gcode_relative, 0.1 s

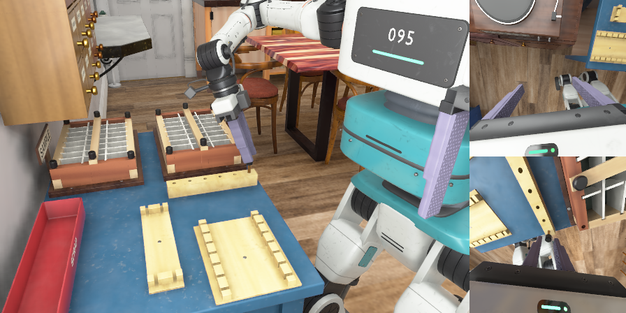R 238 -307 828, -25 24 -94, -68 -73 0, 31. L 330 290 1029, 0 0 -100, 0 -100 0, 128. Base. Camera 676 406 1263, -43 -77 -47, -87 49 0

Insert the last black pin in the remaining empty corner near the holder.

T1 G91 G1 X-0.1 Y0.2 Z-3.0
